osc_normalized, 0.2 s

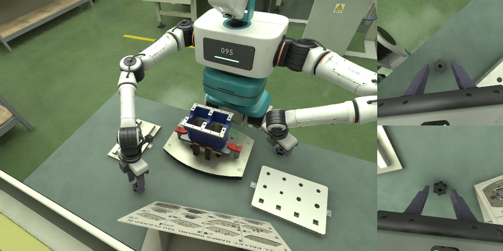R 643 -148 41, 20 -6 -98, 27 96 0, 60. L 211 300 42, -35 20 -91, 49 87 0, 60. Base. Camera 819 277 796, -53 -39 -75, -51 85 -8

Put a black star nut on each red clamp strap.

[-0.001, 0.001, -0.086, 0.000, 0.000, 0.014, 0.69, -0.001, 0.002, -0.088, 0.000, 0.000, 0.000, 0.69, 0.000, 0.000, 0.000]
